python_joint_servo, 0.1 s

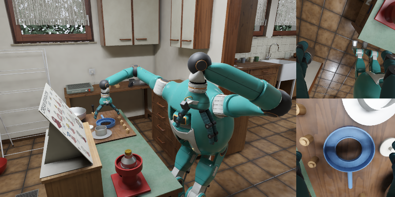R joints 125 120 -112 109 100 -78 26, 369 -520 106, 0 1 -100, 97 -25 0, 126, tips 0 -87 138, 12 86 139, -12 86 140. L joints 132 91 -72 97 -64 115 -43, 440 338 356, 0 -1 -100, 9 -100 1, 126, tips 0 75 145, 12 -74 147, -12 -74 147. Torso joints 401. Base. Camera 941 727 685, -58 -75 -32, -79 61 -1
right.servo_j([2.187, 2.103, -1.950, 1.910, 1.745, -1.354, 0.450])
right.gripper.move(0.126)
right.move_thumb(0.000, -0.087, 0.138)
right.move_index(0.012, 0.086, 0.139)
right.move_middle(-0.012, 0.086, 0.140)
left.servo_j([2.301, 1.584, -1.256, 1.689, -1.121, 2.001, -0.754])
left.gripper.move(0.126)
left.move_thumb(0.000, 0.075, 0.145)
left.move_index(0.012, -0.074, 0.147)
left.move_middle(-0.012, -0.074, 0.147)
torso.move(0.401)
base.move(0.000, 0.000, 0.000)

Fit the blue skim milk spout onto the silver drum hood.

right.servo_j([2.172, 2.102, -1.962, 1.883, 1.747, -1.333, 0.419])
right.move_thumb(0.000, -0.087, 0.139)
right.move_middle(-0.012, 0.086, 0.139)
